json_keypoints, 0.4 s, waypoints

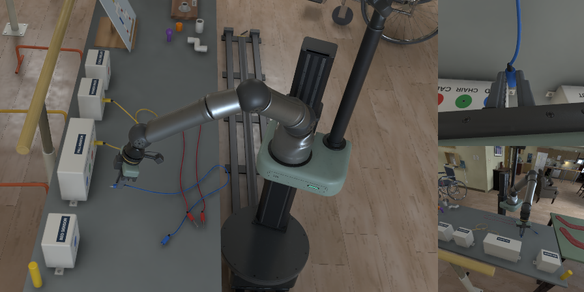R 430 -502 98, 16 -28 -95, 87 49 0, 13. Base. Camera 1485 14 1523, -68 -13 -72, -29 95 10
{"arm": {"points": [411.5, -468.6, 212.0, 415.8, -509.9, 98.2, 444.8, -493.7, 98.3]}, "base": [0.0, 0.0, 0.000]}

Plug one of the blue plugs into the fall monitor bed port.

{"arm": {"points": [406.1, -521.8, 192.7, 408.5, -562.3, 79.3, 427.6, -556.2, 79.3]}, "base": [0.0, 0.1, 0.000]}
